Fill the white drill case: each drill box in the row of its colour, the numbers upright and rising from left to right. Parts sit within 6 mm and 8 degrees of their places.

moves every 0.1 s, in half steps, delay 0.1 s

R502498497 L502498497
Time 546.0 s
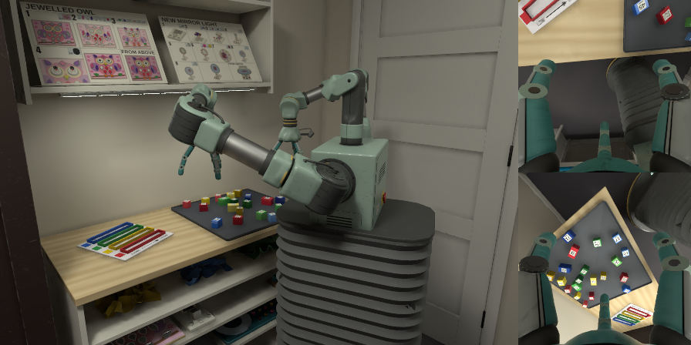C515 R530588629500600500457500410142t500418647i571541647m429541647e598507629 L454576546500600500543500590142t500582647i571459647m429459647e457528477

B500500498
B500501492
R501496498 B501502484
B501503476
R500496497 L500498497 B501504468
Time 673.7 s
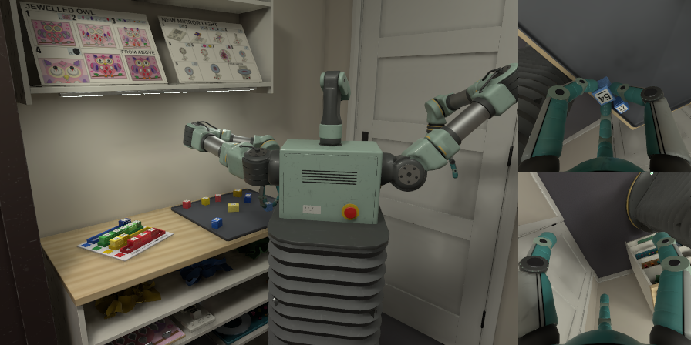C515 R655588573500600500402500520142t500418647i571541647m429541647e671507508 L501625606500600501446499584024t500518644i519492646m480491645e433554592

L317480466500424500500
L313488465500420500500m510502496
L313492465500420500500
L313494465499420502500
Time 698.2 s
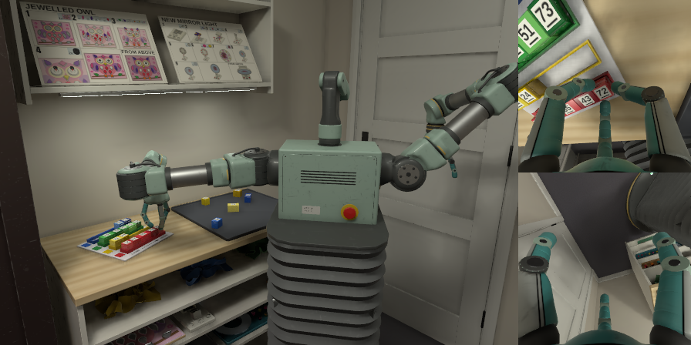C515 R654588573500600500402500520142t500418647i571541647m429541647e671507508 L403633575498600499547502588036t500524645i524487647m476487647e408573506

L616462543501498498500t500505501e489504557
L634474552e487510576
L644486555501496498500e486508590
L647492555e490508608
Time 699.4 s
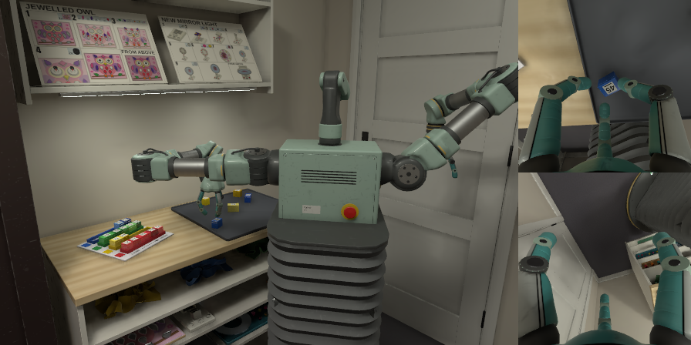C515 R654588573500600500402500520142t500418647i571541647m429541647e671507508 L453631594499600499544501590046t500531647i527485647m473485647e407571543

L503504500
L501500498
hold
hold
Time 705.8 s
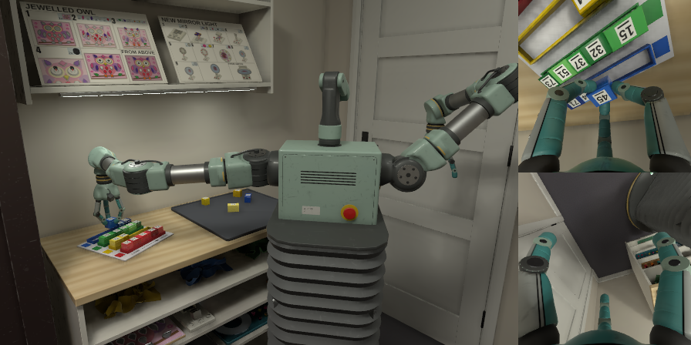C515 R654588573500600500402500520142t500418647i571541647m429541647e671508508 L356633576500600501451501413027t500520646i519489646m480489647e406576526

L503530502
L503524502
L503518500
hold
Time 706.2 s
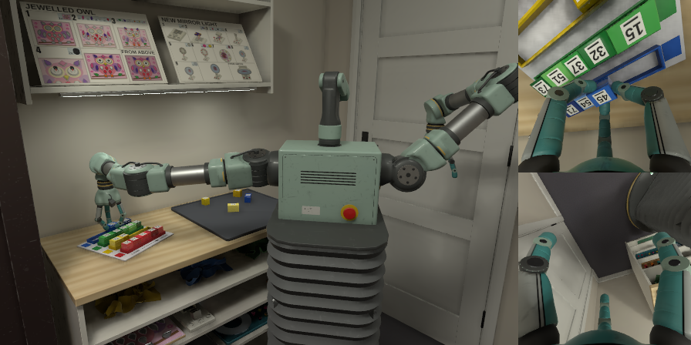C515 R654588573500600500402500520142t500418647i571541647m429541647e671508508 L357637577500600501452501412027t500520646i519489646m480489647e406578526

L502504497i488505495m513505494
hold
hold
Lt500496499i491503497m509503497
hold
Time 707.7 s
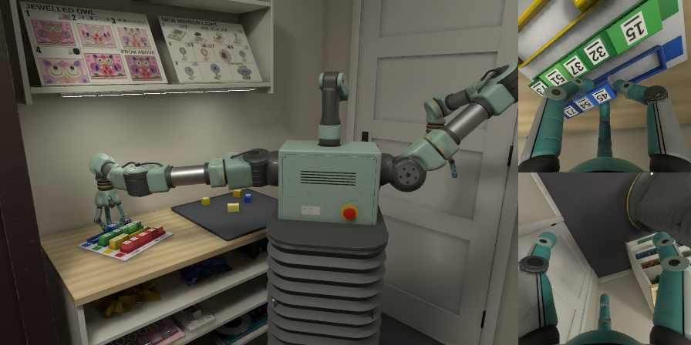C515 R654588573500600500402500520142t500418647i571541647m429541647e671508508 L356636577500600501452501412037t500525646i523487647m476487647e406578526

L563446543502538501500t500505500i503498500e498488496
L599458571500560503500m498499500e499494502
L628468593499578502500e499492517
L645478606499590502500e499490534
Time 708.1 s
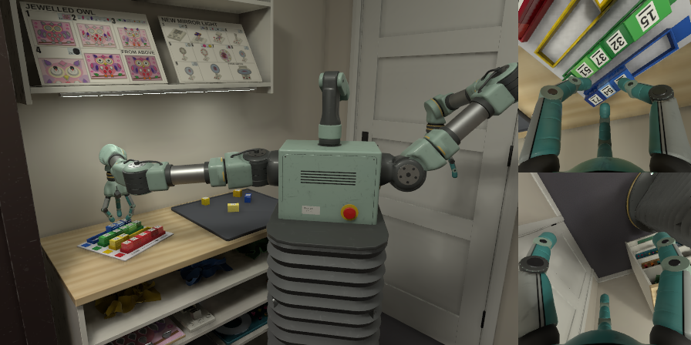C515 R654588573500600500402500520142t500418647i571541647m429541647e671507508 L366629584499600501435501424045t500531646i526485647m473485647e406576525

L653482612498594499500e500486553
L656486612498596499500e502484567
L658488613500596500500
L658492613500598500500
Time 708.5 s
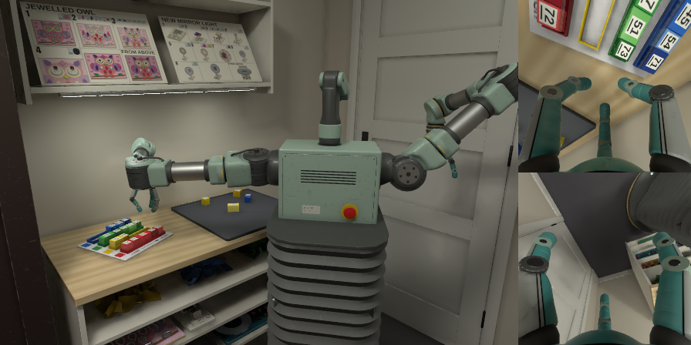C515 R654588573500600500402500520142t500418647i571541647m429541647e671507508 L392627604499600501404499471046t500531646i527484647m473485647e406573535

L658492613500598500500
L658494613500598500500
L658494613500596500500
L658496613501596498500
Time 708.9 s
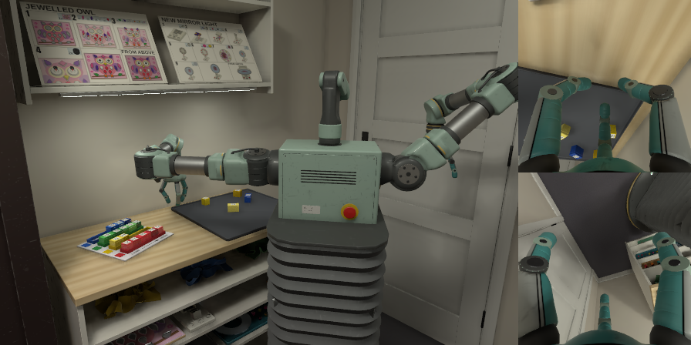C515 R654588573500600500402500520142t500418647i571541647m429541647e671507508 L416626622499600500403499523046t500531646i527484647m473485647e409569551

L658496613501596498500
L657498615501596498500
L657500615500596500500
L658502613500596500500e592472643
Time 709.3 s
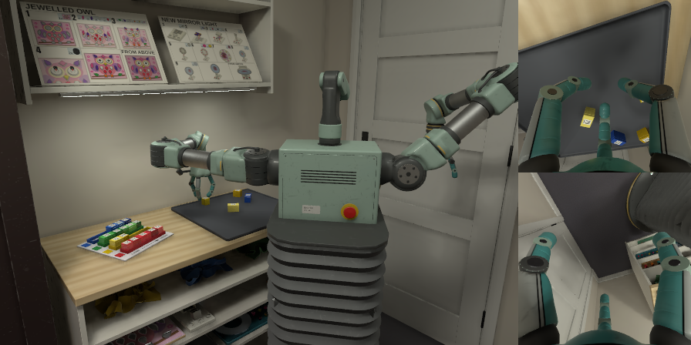C515 R654588573500600500402500520142t500418647i571541647m429541647e671507508 L437626637500600500422499563046t500531646i527484647m473485647e415566567

L659502614500598500500e606476641
L657502615500598500500
L655504613500596500500
L642510604500588500500
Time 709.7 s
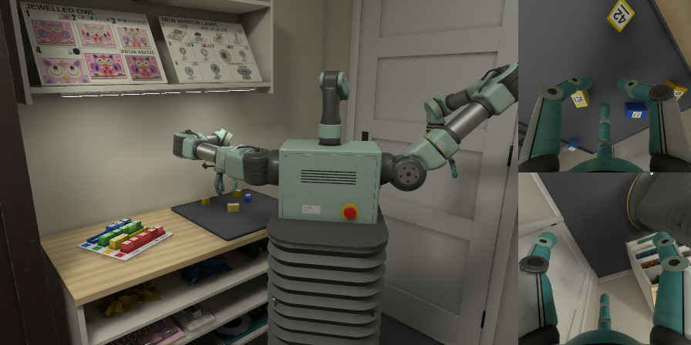C515 R654588573500600500402500520142t500418647i571541647m429541647e671507508 L462627655500600500465500594046t500531646i527484647m473485647e430562589

L628512590501578498500
L601512569503562500500
L574512551503546500500
L546510532503530500500
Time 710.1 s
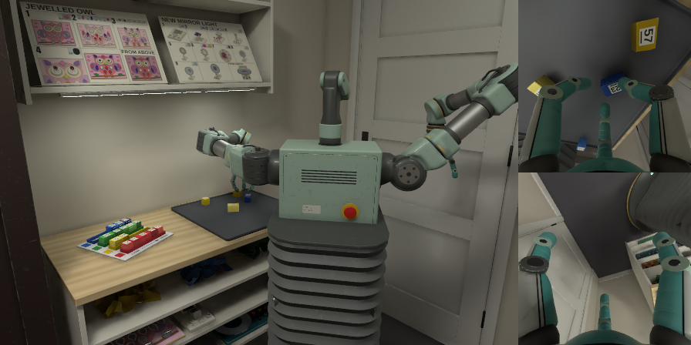C515 R654588573500600500402500520142t500418647i571541647m429541647e671507508 L482630670500600499507501600046t500531646i527484647m473485647e452562607

L527508518
L512504507501508498500
L506502502
hold
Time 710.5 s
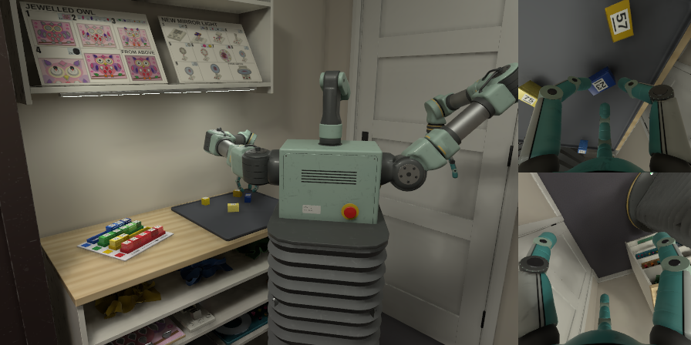C515 R654588573500600500402500520142t500418647i571541647m429541647e671507508 L486631673500600500515500599046t500531646i527484647m473485647e456563609

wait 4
L498498496
L496498495
hold
L498498496
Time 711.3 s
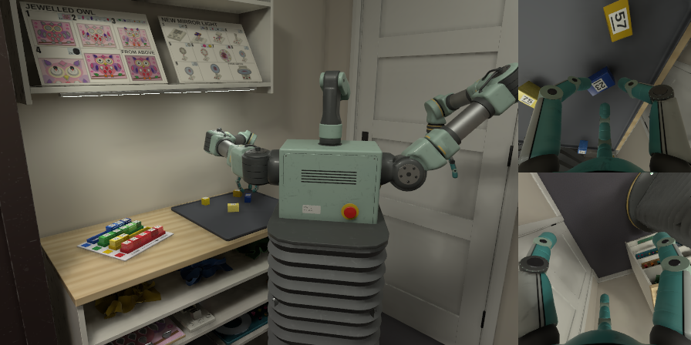C515 R654588573500600500402500520142t500418647i571541647m429541647e671507508 L486631673500600500515500599046t500531646i527484647m473485647e456563609

hold
hold
L496504499500496500500
L491510498500492500500
L491518498
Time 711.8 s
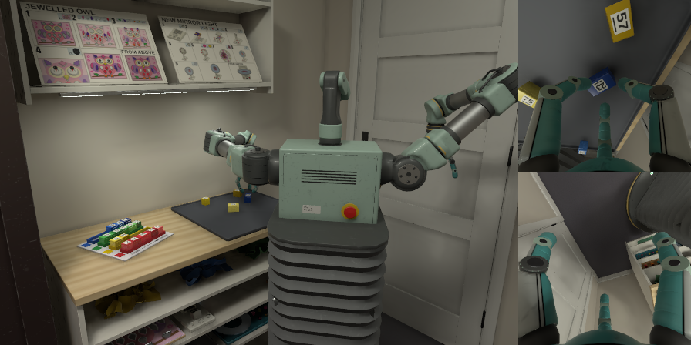C515 R654588573500600500402500520142t500418647i571541647m429541647e671507508 L485632673500600500514500599046t500531646i527484647m473485647e456563609

L494522498
L498526499
L500528497t500496500i496502500m504502500
L500526497t500489500i490506500m511506500
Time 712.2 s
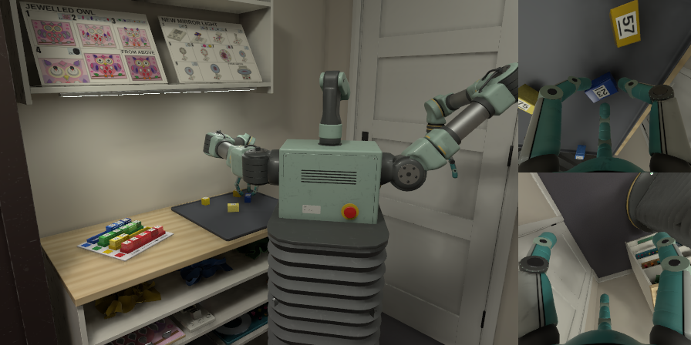C515 R654588573500600500402500520142t500418647i571541647m429541647e671507508 L484635673500600500511500599046t500531646i527484647m473485647e455565609

L500518497t500489500
Lt500497499i495503498m505503498
L500504497t500496498i492505496m508504496
Lt500493497i488506494m511506494
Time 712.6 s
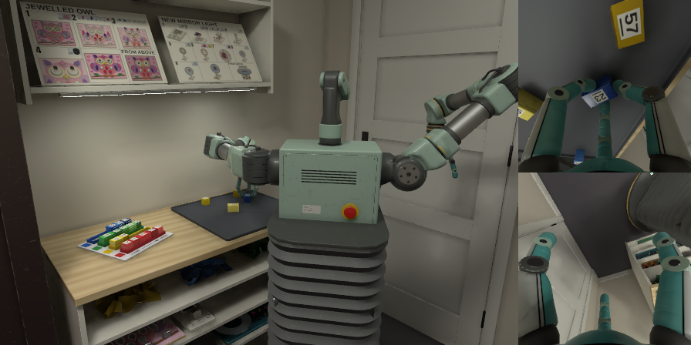C515 R654588573500600500402500520142t500418647i571541647m429541647e671507508 L485638673500600500511500599030t500523646i520489646m480489646e456567609

Li489505495
Lm510505496
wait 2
L500478497
L498454496500498500500
L487426487500492500500
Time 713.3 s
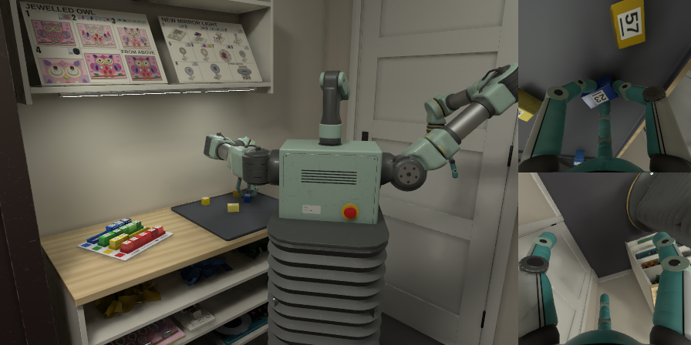C515 R654588573500600500402500520142t500418647i571541647m429541647e671507508 L485638673500600500511500599028t500522646i520489646m480489646e456566609

L469412471500480500500
L431424439500458500500
L392444410500436500500
L364466388499422502500
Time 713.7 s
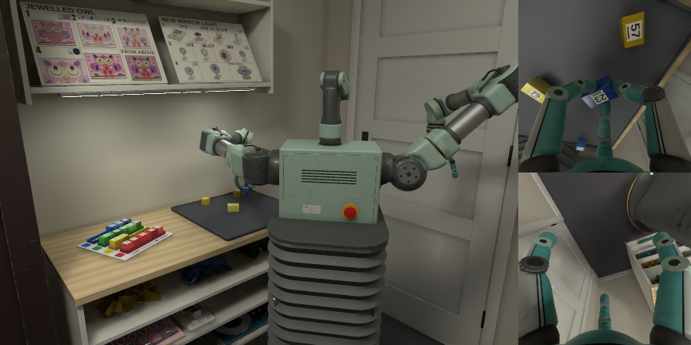C515 R655588573500600500402500520142t500418647i571541647m429541647e671507508 L479626668500600500499500600028t500522646i519489646m480490646e445560602

L353480380500414500500
L351486376498410499500
L351490376498408499500
L352490374498408499500
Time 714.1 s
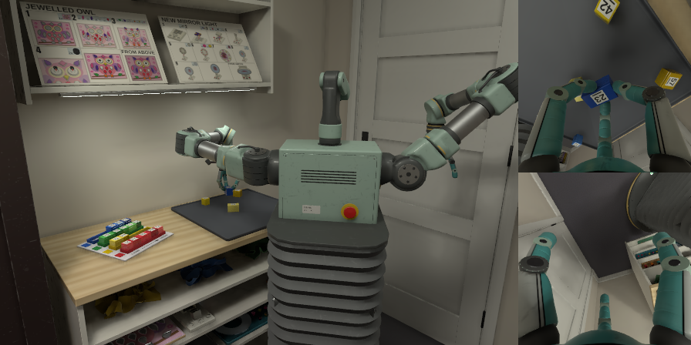C515 R654588573500600500402500520142t500418647i571541647m429541647e671507508 L459623653500600501460499592028t500522646i519489646m480490646e429560588

L350494373497410500500
L350494373499410502500
L349496375499410502500t500494497i490504496m511504496
L349496375499408502500
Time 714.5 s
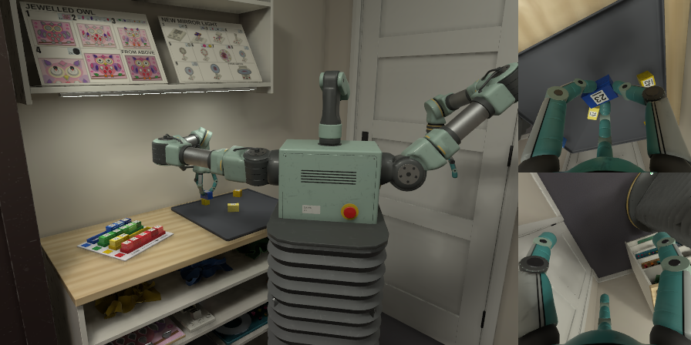C515 R654588573500600500402500520142t500418647i571541647m429541647e671507508 L435622634500600500422500562028t500522646i519489646m480490646e414565566

L351498376500408500500
L350498373500408500500e475544375
L352500374500410500500
L352500374499410502500
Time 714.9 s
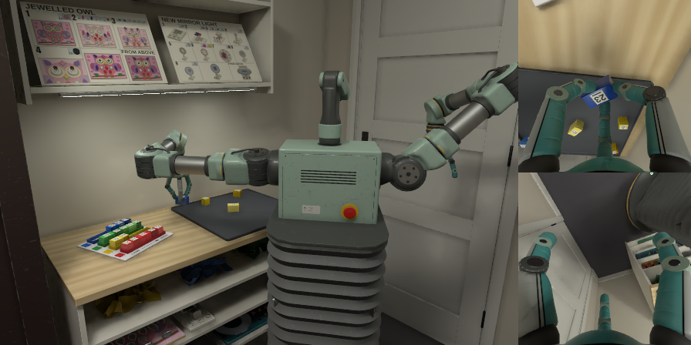C515 R654588573500600500402500520142t500418647i571541647m429541647e671507508 L412622615500600501402500518028t500521645i519489646m480489646e407570545

L352502374497410500500
L350502373497410500500
L350504373499408502500
L350506373499410502500
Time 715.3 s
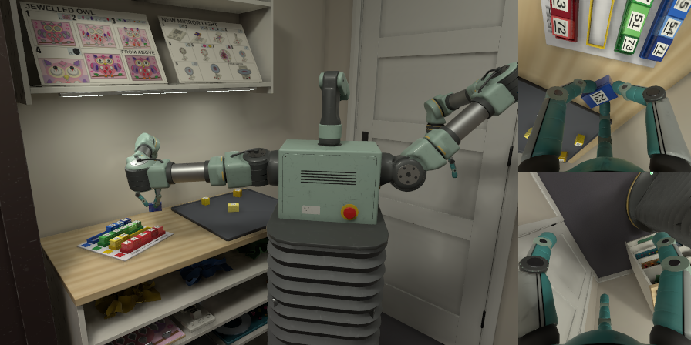C515 R654588573500600500402500520142t500418647i571541647m429541647e671507508 L388623596500600500405500470028t500521645i519489646m480489646e406575529

L354508375499410502500e502490458
L365510384499418502500
L379510398500426503500
L405510417500442503500e498488503
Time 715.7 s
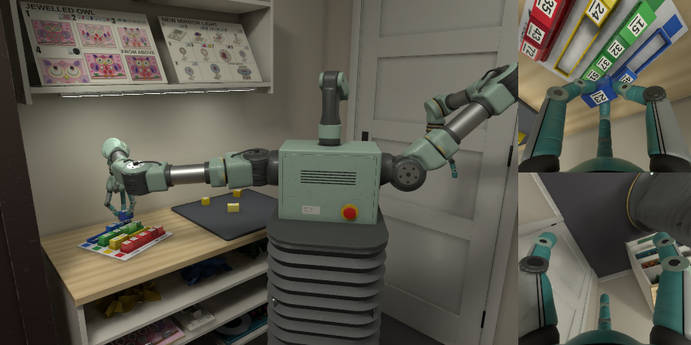C515 R654588573500600500402500520142t500418647i571541647m429541647e671507508 L363625576501600500433500425028t500521645i519489646m480489646e406574521

L429512438500456503500e498490509
L456510462499472502500
L476508479
L489504489
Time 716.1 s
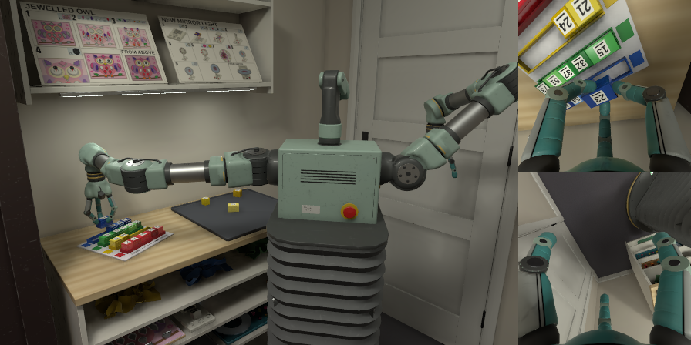C515 R654588573500600500402500520142t500418647i571541647m429541647e671507509 L351627566500600500453500412028t500521645i519489646m480489646e406573522

L495500494500498503500
hold
hold
hold
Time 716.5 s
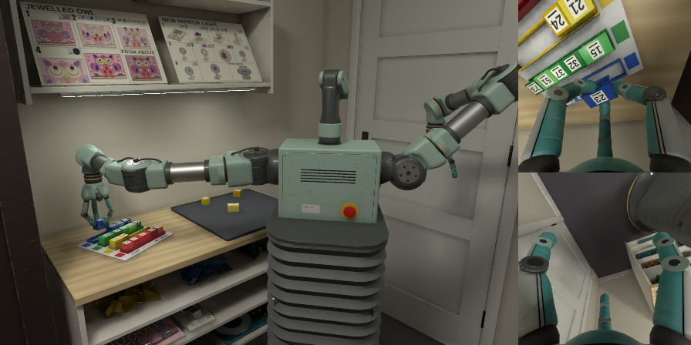C515 R654588573500600500402500520142t500418647i571541647m429541647e671507509 L350628565499600500454499411028t500521645i519489646m480489646e406573522

hold
Li489504496m512504495
hold
L503496500
L504496501
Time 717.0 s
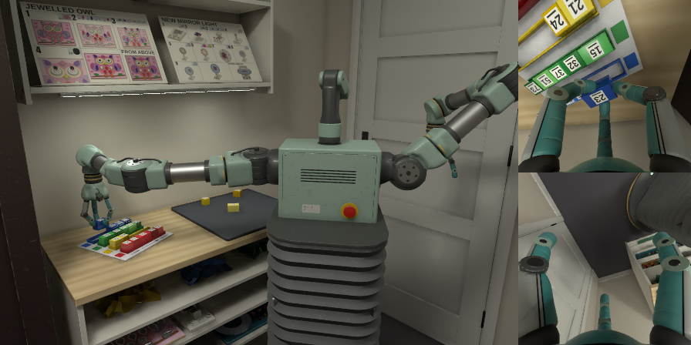C515 R654588573500600500402500520142t500418647i571541647m429541647e671507509 L350628566499600500454499411028t500521645i520488646m480489646e406573522

hold
hold
hold
hold
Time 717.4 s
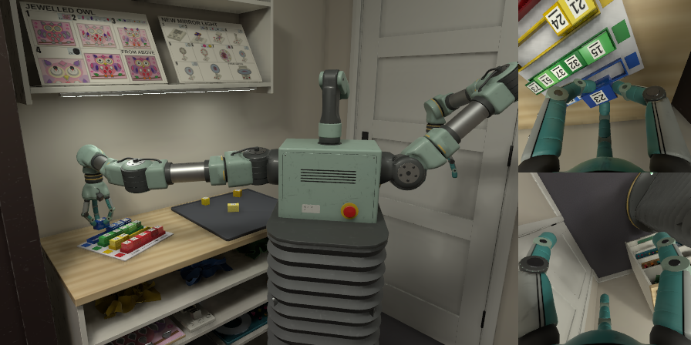C515 R654588573500600500402500520142t500418647i571541647m429541647e671507509 L351627566499600500454499411028t500521645i520488646m480489646e406573522

L500508497502500497500
L501522496505500496500
L501532498
L503534500
L503532500
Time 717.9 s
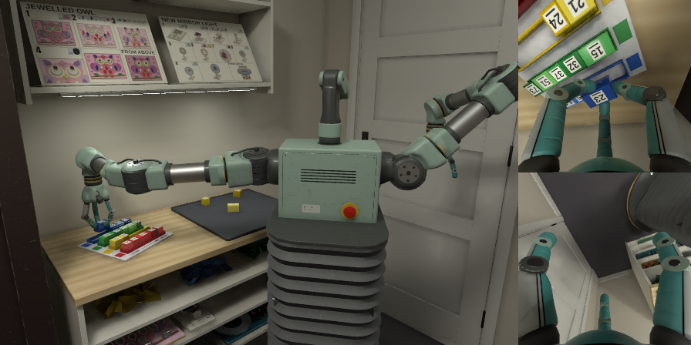C515 R654588573500600500402500520142t500418647i571541647m429541647e671507509 L350631566501600501454502411028t500521645i520488646m480489646e406575522

L503530500
L503524500
L503518500
L503510500
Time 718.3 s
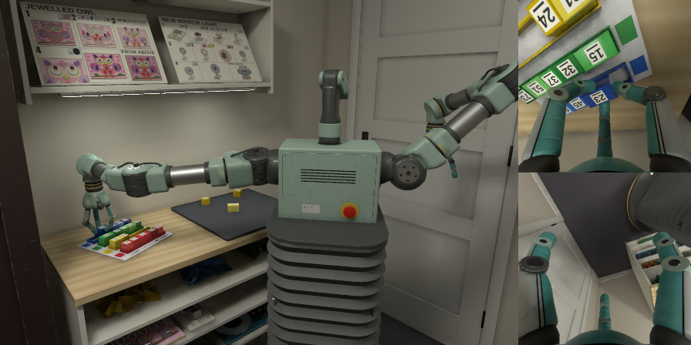C515 R654588573500600500402500520142t500418647i571541647m429541647e671507509 L351636566501600502454502411028t500521645i520488646m480489646e406577522

L501504498
L501500498
hold
hold
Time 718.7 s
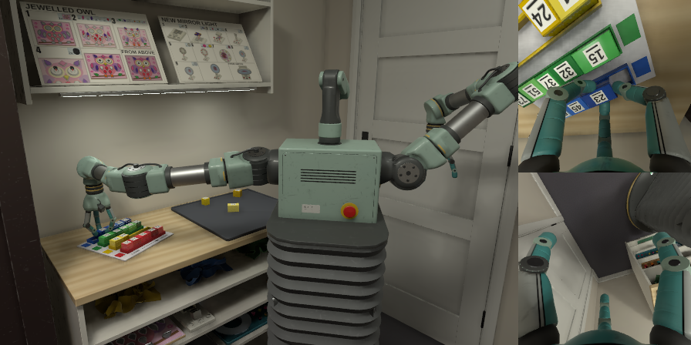C515 R654588573500600500402500520142t500418647i571541647m429541647e671507509 L351637566501600502454502411029t500522645i520488646m480489646e406578522

L501496498t500497499i491503497m509503497
L501494498t500499500i497501499m503501499
Lt500501500i501500500m499500500
L501490498t500502500i502499500m498499500
L501474498t500503500i502498500m498498500
L506458502t500500499i499500500m501500500
L526448525500504500500t500504500i504498500m496498500
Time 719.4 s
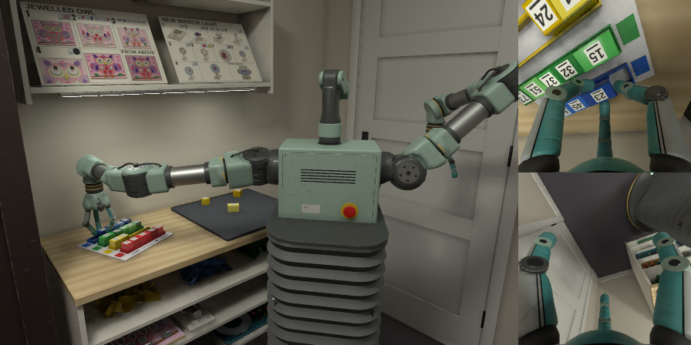C515 R654588573500600500402500520142t500418647i571541647m429541647e671507509 L351635566501600502454502411034t500524645i522487647m478487647e406576522

L552450554500506500500t500505501i504498500m495498500e499486502
L580458589500510500500t500506501i505498500m495497500e498498516
L601468615500512500500t500504501
L614476630500514500500
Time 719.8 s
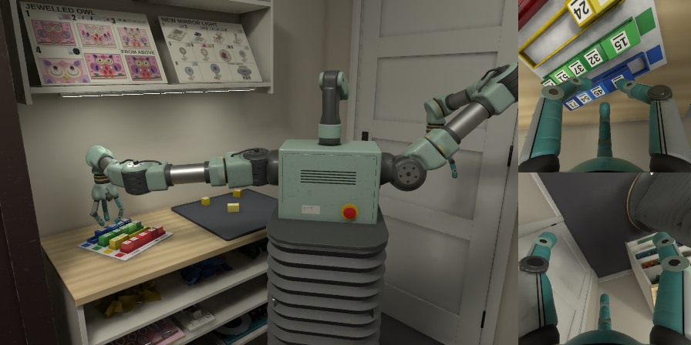C515 R654588573500600500402500520142t500418647i571541647m429541647e671507508 L360628578501600502451502413044t500530646i526485647m474485647e406575524

L622484636500514500500
L624488638500514500500
L626490639500514500500
L626492639500514500500
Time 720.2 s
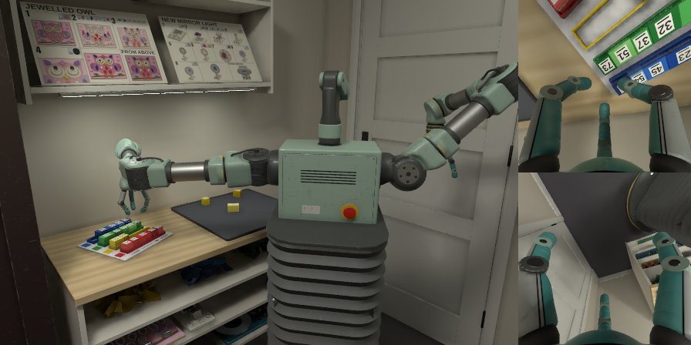C515 R654588573500600500402500520142t500418647i571541647m429541647e671507508 L379627599500600501444501417045t500530646i527485647m473484647e406573534

L626494639500514500500
L626496639500514500500
L626498639500514500500
L626498639500514500500
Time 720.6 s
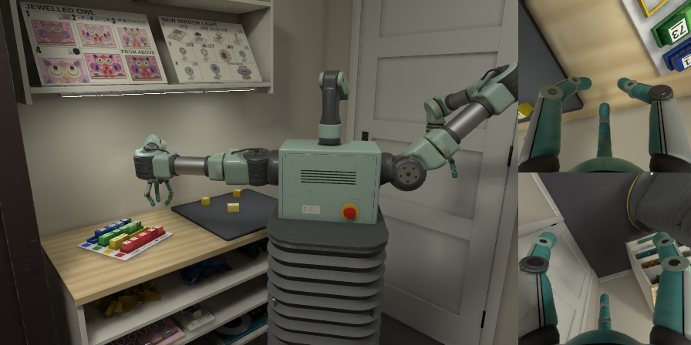C515 R654588573500600500402500520142t500418647i571541647m429541647e671507508 L396626618500600500439500421045t500530646i527485647m473484647e407570546

L626502639500514500500e554468637
L626504639501514498500
L624506638501514498500
L615506626501514498500
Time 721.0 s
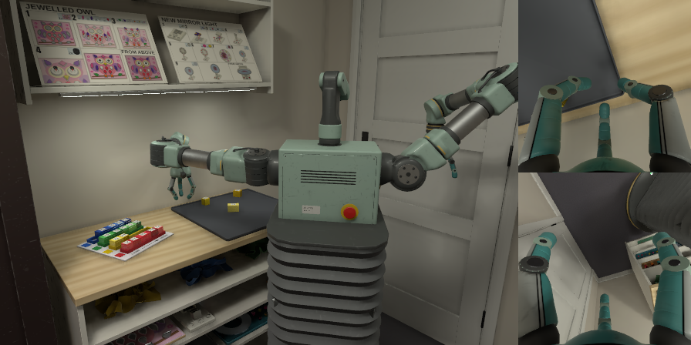C515 R654588573500600500402500520142t500418647i571541647m429541647e671507508 L417627643500600500432500426045t500530646i527485647m473484647e417564572

L602510611500512500500
L580514586502510501500
L560514563502508501500
L538512539
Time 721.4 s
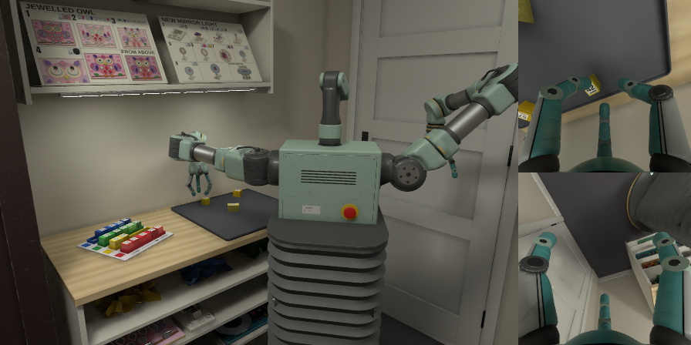C515 R654588573500600500402500520142t500418647i571541647m429541647e671507508 L431630658500600500428500430045t500530646i527485647m473484647e428564588

L521508521
L510504510
hold
L503500500
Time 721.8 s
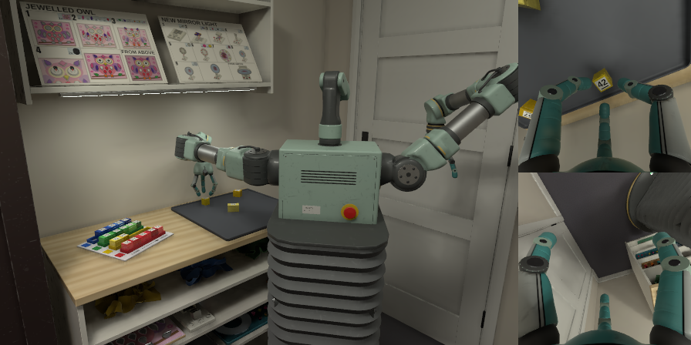C515 R654588573500600500402500520142t500418647i571541647m429541647e671507508 L434631661500600500427500431045t500530646i527485647m473484647e431565591

hold
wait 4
L501496496
L499496494
hold
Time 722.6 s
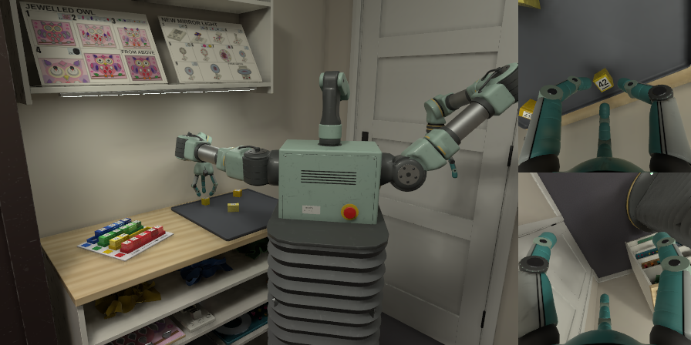C515 R654588573500600500402500520142t500418647i571541647m429541647e671507508 L434631661500600500427500431045t500530646i527485647m473484647e431565591

hold
hold
hold
L499502494500496500500
L497508490500492500500
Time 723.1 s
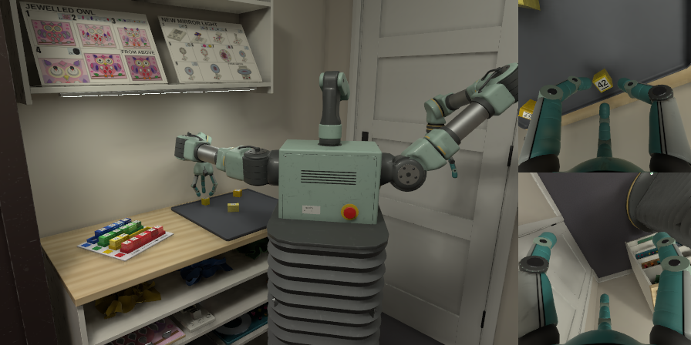C515 R654588573500600500402500520142t500418647i571541647m429541647e671507508 L434631661500600500427500431045t500530646i527485647m473484647e431565591

L499516489
L499522492
L501526496
L501528496t500496500i496502500m504502500
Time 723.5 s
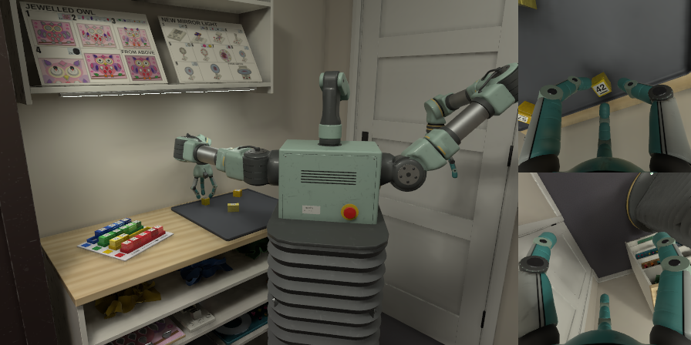C515 R654588573500600500402500520142t500418647i571541647m429541647e671507508 L434634660500600500430500429045t500530646i527485647m473484647e430566590

L501524498t500488500i489506500m510506500
L501518498m510506500
Lt500489500i490506500m511506500
Lt500500499i497501498m503501498
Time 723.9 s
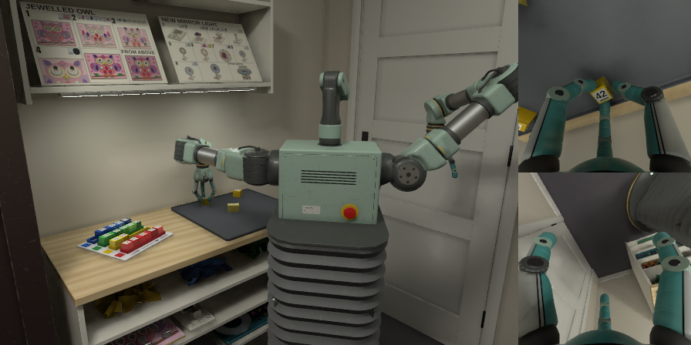C515 R654588573500600500402500520142t500418647i571541647m429541647e671507508 L434638660500600500430500429028t500520647i520489647m479489647e430568590

Lt500499498i493503496m507503496
Lt500497497i489504494m511505494
hold
hold
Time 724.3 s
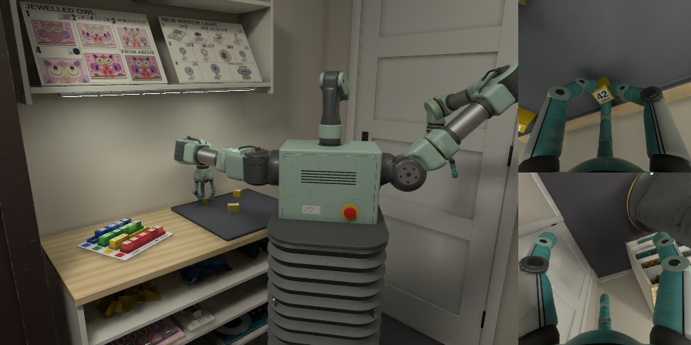C515 R654588573500600500402500520142t500418647i571541647m429541647e671507508 L434639660500600500430500429024t500517644i519492646m480491646e430568590

Lt500498499m510503496
L500498497
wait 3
L500500497
hold
hold
L500476497
L498452496m511502496
L492424484500512500500
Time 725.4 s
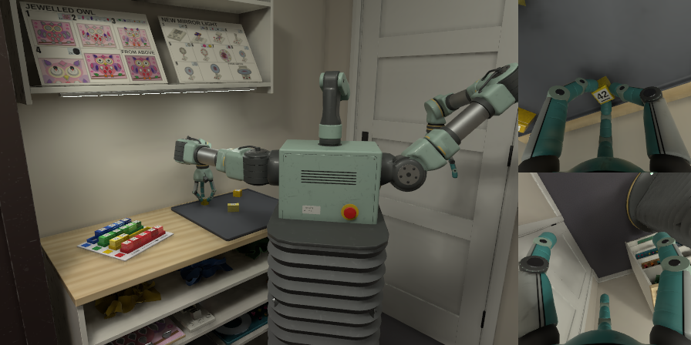C515 R654588573500600500402500520142t500418647i571541647m429541647e671507508 L433638660500600500430500429023t500517644i519492646m480492646e430568590

L484410462500528500500
L461420420500564500500
L437442379500600500500
L418466347500626500500
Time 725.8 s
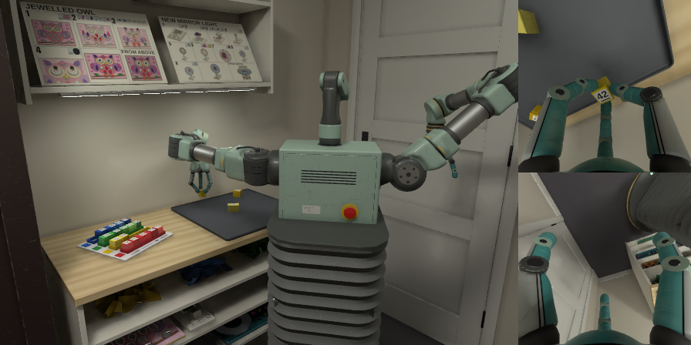C515 R654588573500600500402500520142t500418647i571541647m429541647e671507508 L430625654500600500418500443023t500517644i519492646m480491646e426563585

L412480332498638499500
L414488333498638499500
L417492338498634499500
L421496344500632500500
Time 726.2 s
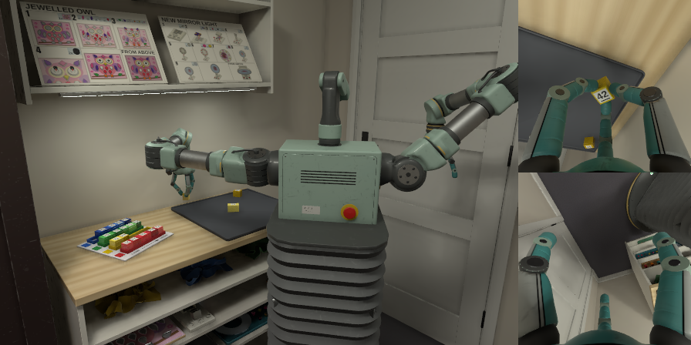C515 R654588573500600500402500520142t500418647i571541647m429541647e671507508 L416622629500600500401500511023t500517644i519492646m480491646e412565561

L421498344500632500500e469542356
L417500341499634502500e479522353
L413500338499636502500e489504353
L411500334499640502500e499496350
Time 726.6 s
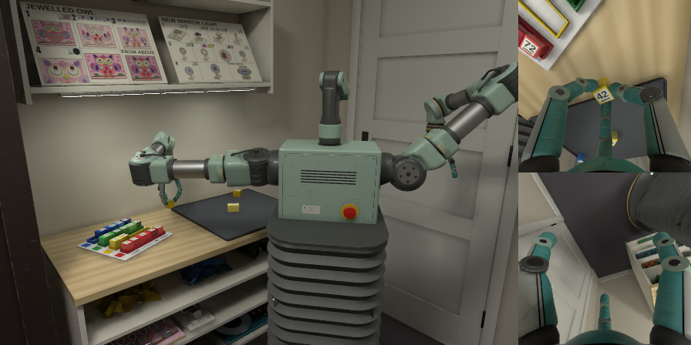C515 R654588573500600500402500520142t500418647i571541647m429541647e671507508 L403623605501600500431500573023t500517644i519492646m480491646e406573538

L410500331500642500500i489502496
L412504335500640500500
L420508348502630501500
L433510371502610501500e521476400
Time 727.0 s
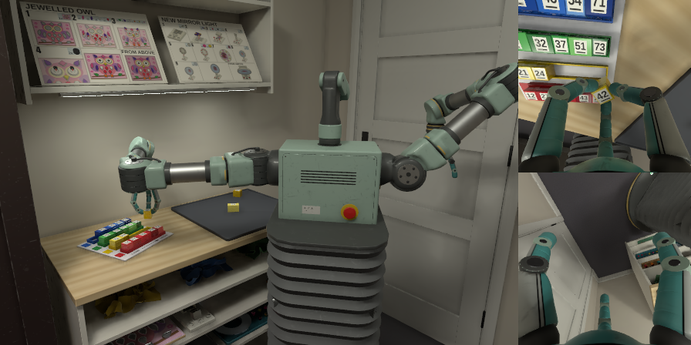C515 R654588573500600500402500520142t500418647i571541647m429541647e671507508 L387624577501600500507500600023t500517644i519492646m480491646e407570510

L448514400500584503500e519488426
L463514429499560502500
L478512456499536502500
L490508477500520500500
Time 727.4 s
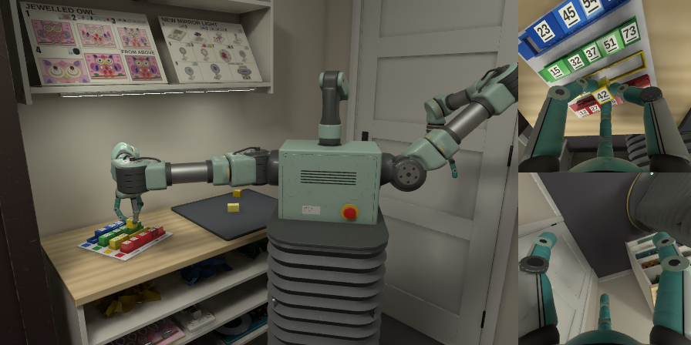C515 R654588573500600500402500520142t500418647i571541647m429541647e671507508 L380627564500600500544500590023t500517644i519492646m480491646e409568500

L497504488
L499502494500504500500
hold
hold
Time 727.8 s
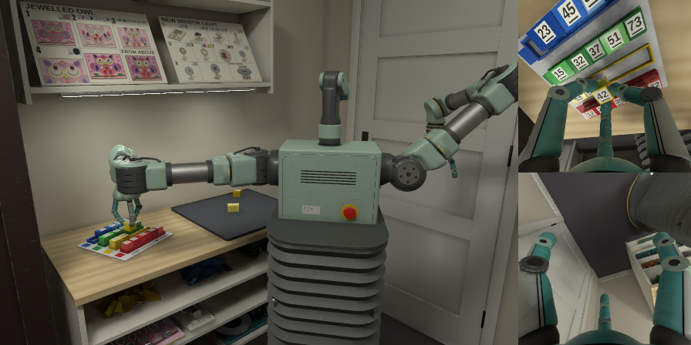C515 R654588573500600500402500520142t500418647i571541647m429541647e671507508 L380628563500600500548500588023t500517644i519492646m480491646e410568499

Li488501495
hold
hold
Li489502496
hold
